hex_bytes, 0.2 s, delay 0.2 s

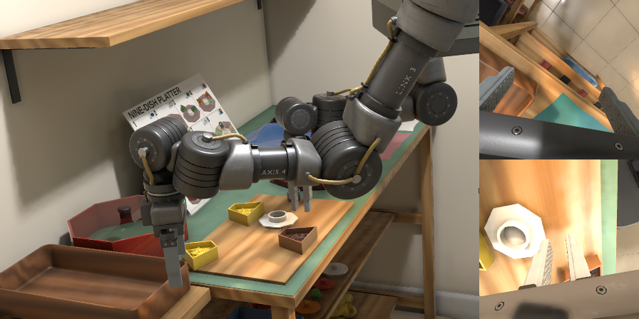R 74 634 1552, -1 100 0, 92 1 -40, 19. L -159 538 1118, 0 100 0, 2 0 -100, 110. Base. Camera 695, -3 31 95, 99 10 0

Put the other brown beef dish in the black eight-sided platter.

6748C780D7E87FF851D39800800800800800800000800800800
